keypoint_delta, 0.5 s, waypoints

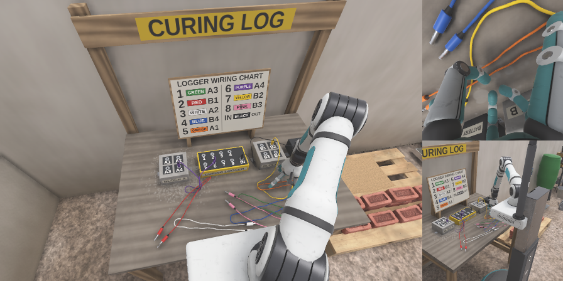R 402 945 537, 0 100 -1, -20 1 98, 24, tips 0 -20 133, 113 -37 129, 11 16 133, -12 16 132, -113 -37 129. Base. Camera 976, 0 76 64, 100 0 0

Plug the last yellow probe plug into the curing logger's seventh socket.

R501531502502499497500499506t500500500i501499499m500500500r500500501l500501500 B500500500
